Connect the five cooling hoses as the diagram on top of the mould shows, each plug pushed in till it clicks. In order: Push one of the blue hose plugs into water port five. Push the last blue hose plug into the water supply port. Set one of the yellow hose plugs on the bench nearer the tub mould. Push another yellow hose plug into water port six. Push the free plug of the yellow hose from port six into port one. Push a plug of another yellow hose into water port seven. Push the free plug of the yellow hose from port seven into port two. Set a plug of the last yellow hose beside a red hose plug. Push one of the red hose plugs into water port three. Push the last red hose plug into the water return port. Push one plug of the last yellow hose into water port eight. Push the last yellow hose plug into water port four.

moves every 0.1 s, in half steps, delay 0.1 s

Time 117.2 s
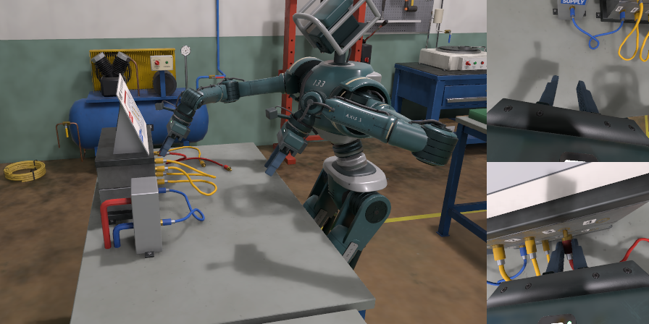C522 R434638610450586488477500597016e489598686 L520619527449586501502500600036e615588496

R484500497
R480500496
R476500497
R474502496
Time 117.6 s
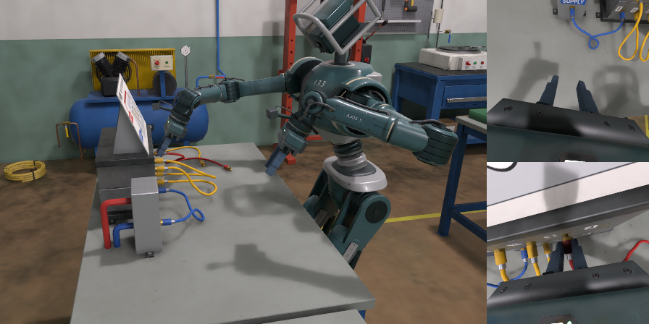C522 R432638609451586489477500597016e489598684 L521619527449586501502500600036e615588496

R470502495
R468502494
R472502496
R470502495496500505500
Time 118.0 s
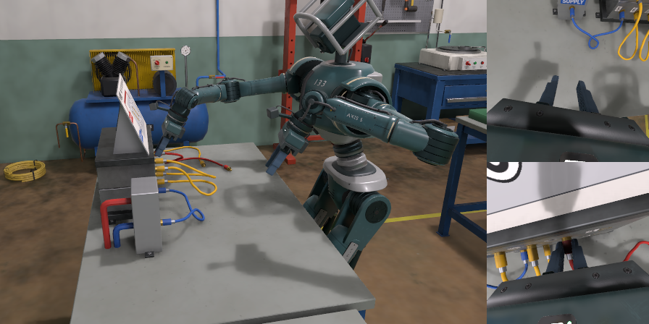C522 R430638609452587489477499597016e489598682 L521618527449586501502500600036e615588496

R472502496e498490499
R482502498e500494508
R492500500
R499500502
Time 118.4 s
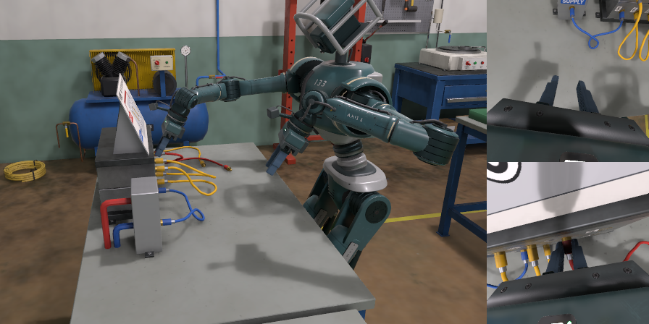C522 R430638609452587489477500597016e489597682 L521618527449586501502500600036e615588496

R506500502
R508500502
hold
hold
